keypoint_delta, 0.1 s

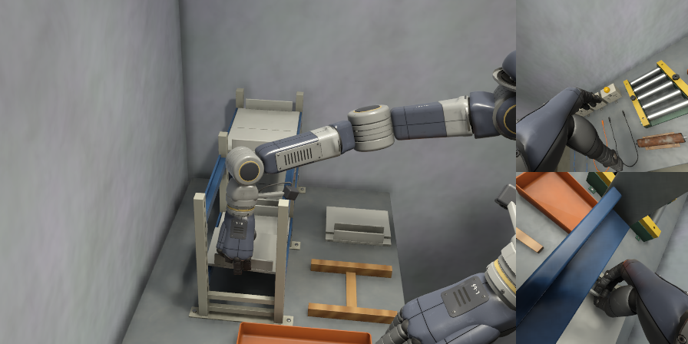R -20 834 1030, -1 90 44, -11 44 -89, 1, tips 15 41 124, 24 57 125, 6 57 124, -10 43 56, -22 42 51. L 189 503 435, 0 100 0, 100 0 3, 96, tips 15 12 123, 21 -106 124, 4 -106 125, -13 -107 122, -28 -104 102. Base. Camera 1812, 1 51 86, 100 -1 0

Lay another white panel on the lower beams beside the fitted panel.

R503502500502501496503497504t502515495i499494498m500492496r500500500l500500500 L500500500 B500500500
